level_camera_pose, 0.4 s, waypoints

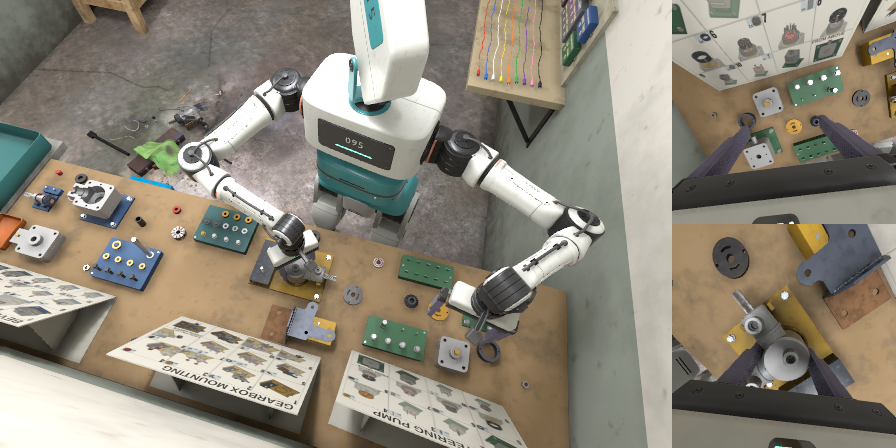R -94 1051 407, 1 100 0, -87 1 -49, 79. L 310 878 206, 0 100 0, -90 0 44, 128. Base. Camera 1090, 2 88 47, 100 -2 0
R477763352501600500413501451079 L577719302500600500410500544128 B500500500

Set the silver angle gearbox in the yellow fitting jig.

R477763352502600500413502451069 L578719302
